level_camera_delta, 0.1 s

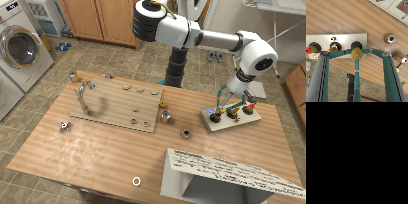R 351 580 396, -1 100 -1, -96 0 27, 32, tips 0 -24 198, 21 12 199, -16 10 198. Base. Camera 698, 4 81 59, 100 -5 0

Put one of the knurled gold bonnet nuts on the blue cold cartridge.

R502503499500500500485t500526491i467476483m528482487 B500500500
